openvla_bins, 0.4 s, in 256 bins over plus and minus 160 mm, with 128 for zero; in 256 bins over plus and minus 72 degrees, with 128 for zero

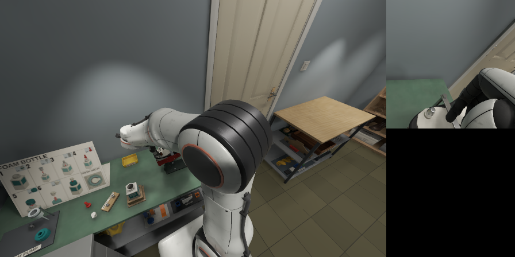R -184 124 778, 2 72 69, 39 -64 66, 16, tips 21 40 177, 21 93 179, 9 61 105, -14 57 94, -30 55 85. Base. Camera 835, 0 -76 -65

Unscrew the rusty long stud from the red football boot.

127 140 137 128 173 166 6 128 132 128 129 121 128 128 128 128 128 128 128 128 128 128 128 128 128
